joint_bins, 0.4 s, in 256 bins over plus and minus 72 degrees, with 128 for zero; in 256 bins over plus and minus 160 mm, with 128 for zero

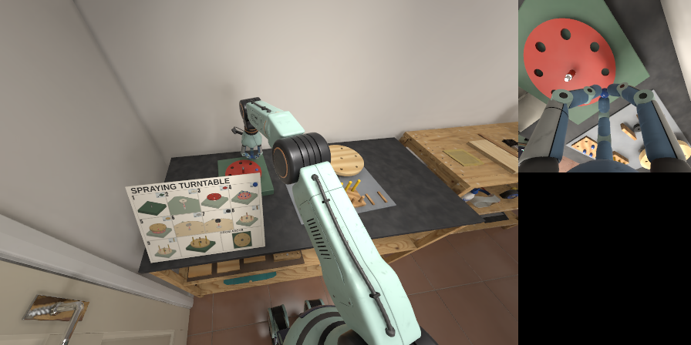R joints -12 55 42 -2 71 79, 671 144 121, 7 1 -100, 40 -92 2, 11, tips 0 -14 145, 12 6 146, -11 5 146. Torso joints 274. Base. Camera 51 199 691, 66 -10 -74, -14 -99 0

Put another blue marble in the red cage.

127 134 117 128 133 129 0 128 128 128 128 128 128 128 128 128 128 128 128 128
